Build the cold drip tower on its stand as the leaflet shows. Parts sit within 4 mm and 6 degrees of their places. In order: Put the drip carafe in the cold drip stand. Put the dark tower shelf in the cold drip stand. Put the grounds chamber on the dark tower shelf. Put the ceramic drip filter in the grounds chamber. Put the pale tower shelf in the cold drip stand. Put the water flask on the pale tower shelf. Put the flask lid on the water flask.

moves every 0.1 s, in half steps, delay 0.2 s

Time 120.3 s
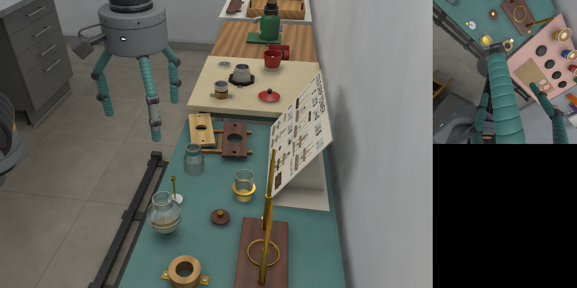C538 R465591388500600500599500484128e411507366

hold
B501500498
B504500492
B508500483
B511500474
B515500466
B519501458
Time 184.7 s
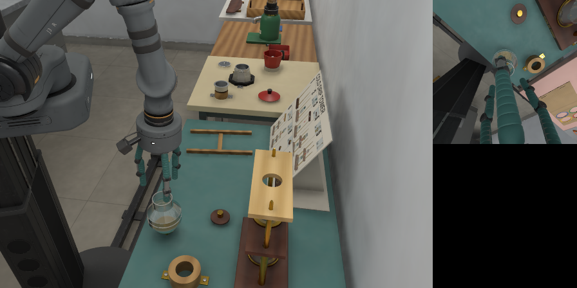C538 R463660416493600501598507483080e449530413

hold
hold
hold
R500504498500500496500
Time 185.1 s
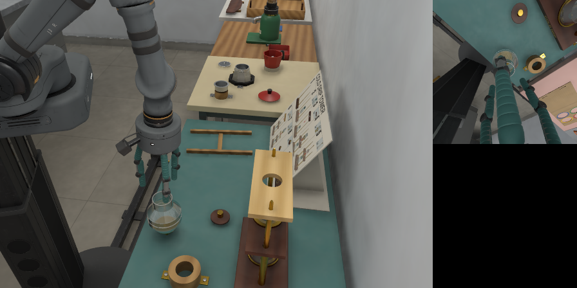C538 R463659415493600501598507483080e449529413

R500508498500500492500
R500510500498500492500
R500510500498500492500
R500516500
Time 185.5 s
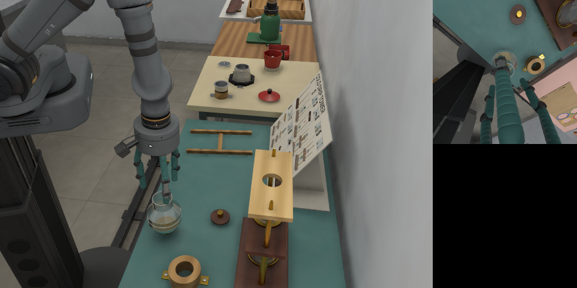C538 R463661415498600500599502483080e449530413

R498524500
R500532500
R502534500
R502532500e528528502
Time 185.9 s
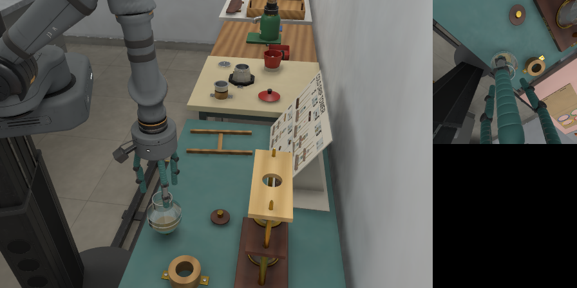C538 R462666415500600500599500483080e451534414

R500524500
R500514500
hold
hold
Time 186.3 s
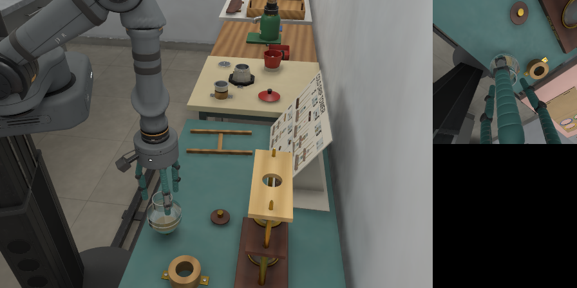C538 R463671415500600500599500483080e456539414

R498498500500500500465
hold
hold
hold
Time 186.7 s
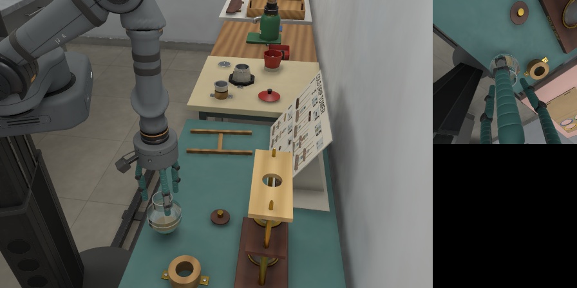C538 R463671415500600500599500483075e455539414

hold
hold
hold
hold
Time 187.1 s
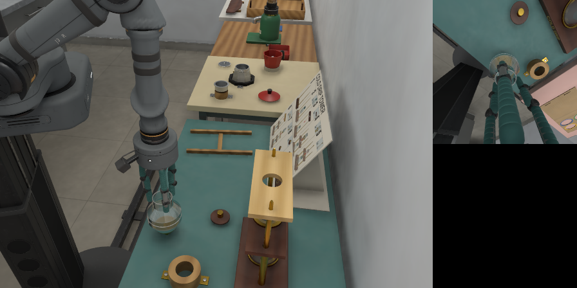C538 R462671415500600500599500483053e455539414

hold
hold
R502482500
R504460500
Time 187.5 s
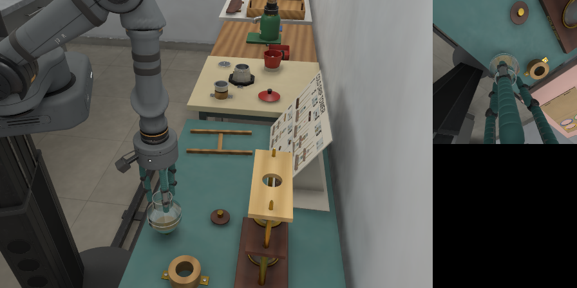C538 R462671415500600500599500483053e455539414

R516436494500502498500
R528420490500508498500
R540410486500516500500
R550410482500522500500
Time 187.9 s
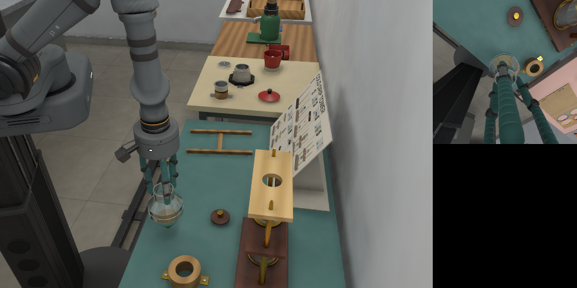C538 R467656414500600500598500479053e449528412

R556414480500528500500
R556416480500532500500
R556418480500534498500
R556422480500536498500
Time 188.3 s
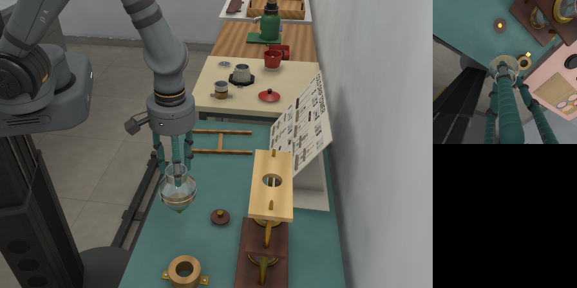C538 R476640410499600501593501462052e442518409

R554426482500536498500
R554430482500536498500
R552430482500536500500
R552430482500534500500
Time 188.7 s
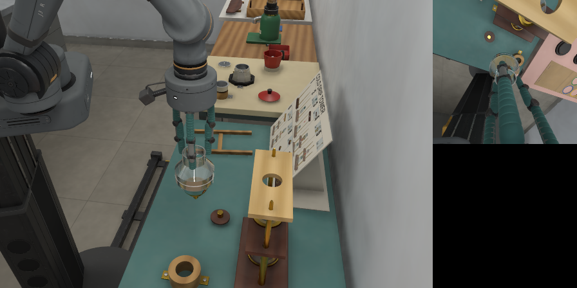C538 R489621406500600501577501436052e440514408

R556430482500534498500
R558428482500534498500
R562428480500534500500
R568430480500534500500
